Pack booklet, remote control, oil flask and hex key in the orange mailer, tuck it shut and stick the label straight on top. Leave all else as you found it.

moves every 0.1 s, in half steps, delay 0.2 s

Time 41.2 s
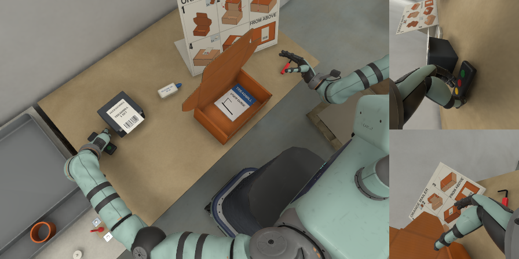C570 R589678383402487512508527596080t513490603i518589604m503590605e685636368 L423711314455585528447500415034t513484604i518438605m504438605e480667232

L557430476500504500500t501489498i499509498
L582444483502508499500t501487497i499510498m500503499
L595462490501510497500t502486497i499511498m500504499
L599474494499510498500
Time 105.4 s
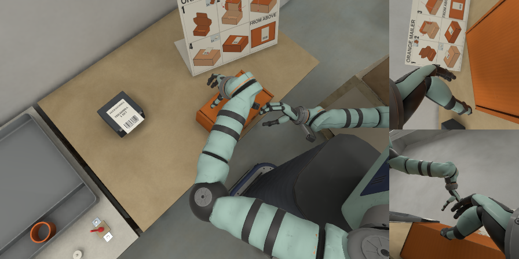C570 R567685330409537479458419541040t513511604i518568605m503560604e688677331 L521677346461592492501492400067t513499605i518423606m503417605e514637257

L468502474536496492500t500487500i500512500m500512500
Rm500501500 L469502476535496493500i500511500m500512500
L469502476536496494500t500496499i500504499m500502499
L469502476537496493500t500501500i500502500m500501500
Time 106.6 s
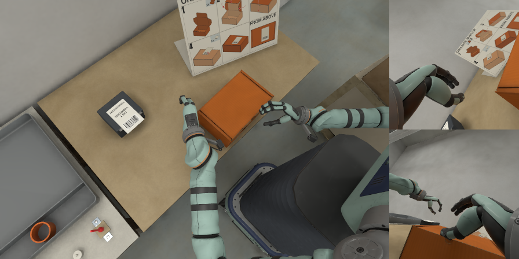C570 R567684330409536479458419541044t513511604i518568605m504568605e689677331 L499677334475575562515566426021t513476603i518444604m503441605e522657217

L459510470537488496500
L453512468533484498500
L448514467529478498500
L444514464522470502500
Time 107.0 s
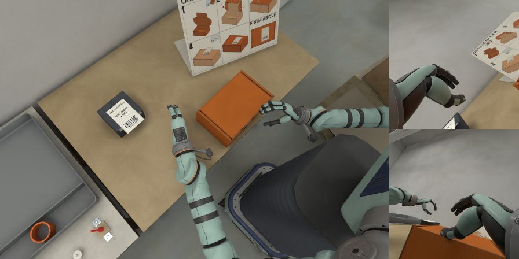C570 R567684330409536479458419541044t513511604i518568605m504568605e688677331 L490678328473557578521582447026t513480604i518441605m503441606e535668215

L442514465514466504500
L448516467502464504500
L455516472493464504500
L464512479489466506500
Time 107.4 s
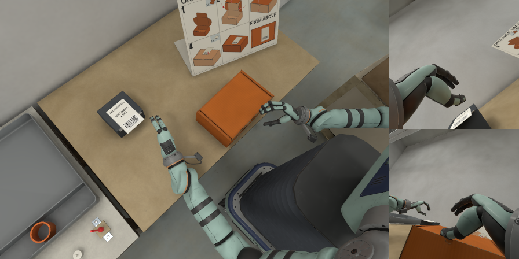C570 R567684330409536479458419541044t513511604i518568605m504568605e688677331 L475681320454543578530590468027t513480605i518441605m503441606e548677223

L473510483488472504500
L485506490490482503500
L496502497
hold
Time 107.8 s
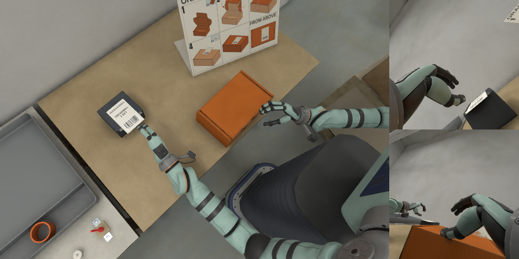C570 R567684330409536479458419541044t513511604i518568605m504568605e688677331 L467684315438546564533589468027t513480605i518441605m503441606e554679229

hold
L497508506t500498500i500502500m500502500
L491522512t500495499i500503499m500502499
L484534520500498500500t500498500i500502500
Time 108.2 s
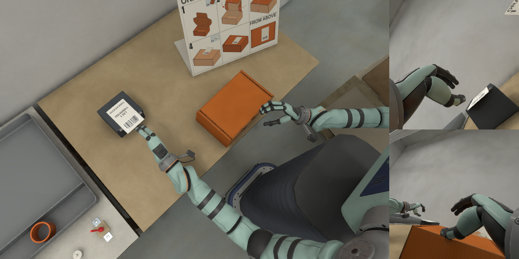C570 R567684330409536479458419541044t513511604i518568605m504568605e688677331 L466684315436547561534588468027t513480605i518441605m503441606e555680231

L481540524t500496499i500503499m500502499
L480532522t500499500i500501500m500502500
L481522519t500499500m501500500
L483512518t500493498i500504499m500501499
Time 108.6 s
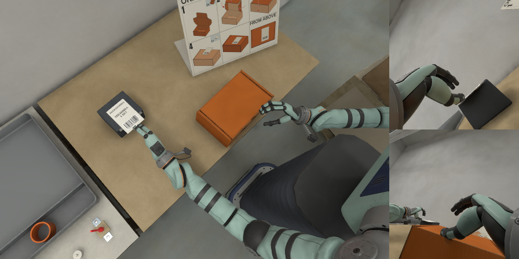C570 R567684330409536479458419541044t513511604i518568605m504568605e688677331 L463692319436546561534589468021t513477604i518444605m503443605e553678238

L482504517t500501500i500500501m500500501
L484502516t500496499i500502500m500502500
L485500515t500502502i500499501m500500501
L490498507t500500501i500502500m500501500
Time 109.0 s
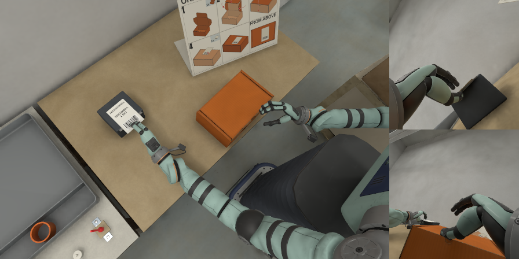C570 R567684330409536479458419541044t513511604i518568605m504568605e689677331 L458696324435546561534589468016t513474603i518446605m503444605e546674246

Lt501494498i500506498m500503499
Lt500501500i501500500m500501500
Lt500499500i500501500m500502500
Lt499499501i500502501m500504501
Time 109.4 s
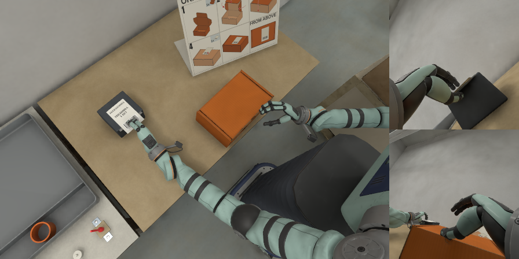C570 R567684330409536479458419541044t513511604i518568605m504568605e689677331 L456696325436547561534588468010t513471603i518450604m503447605e545673248

hold
Lt500497500i500504500m500505500
Lt500496500i500505500m500506500
Lt500496500i500505500m500506500
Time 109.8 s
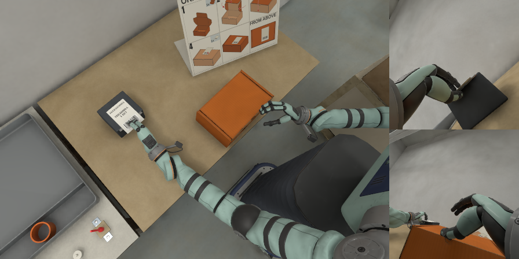C570 R567684330409536479458419541044t513511604i518568605m504568605e689677331 L456696325436547560534588468007t513470604i518451605m503450606e545673248

Lm500504500
L502498499t500499500i500502499m500502499
Lt501494498i499505498m500504498
Lt501488495i499509496m500506496
Lt502485493i499511495m501507496
